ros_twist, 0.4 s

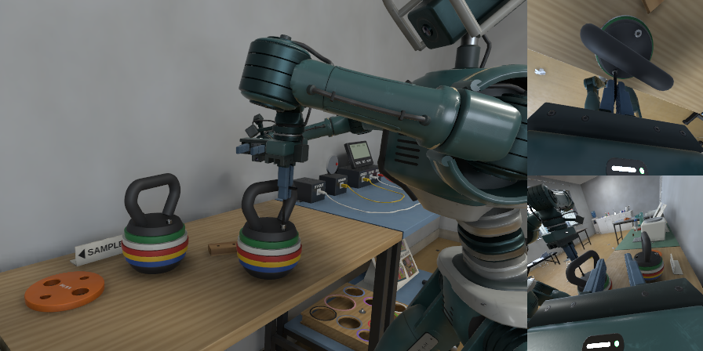R 476 -326 264, 25 97 -1, 97 -25 0, 34. L 350 -91 204, 2 -3 -100, -42 -91 2, 6. Base. Camera 304 751 412, 11 -97 -20, -99 -12 3

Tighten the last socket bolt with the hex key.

right_twist: {linear: {x: 0.000, y: 0.000, z: 0.000}, angular: {x: 0.00, y: 0.00, z: 0.00}}
right_gripper: {position: 0.034}
left_twist: {linear: {x: 0.000, y: 0.001, z: 0.010}, angular: {x: 0.02, y: -0.05, z: -1.36}}
left_gripper: {position: 0.000}
cmd_vel: {linear: {x: 0.000, y: 0.000}, angular: {z: 0.000}}
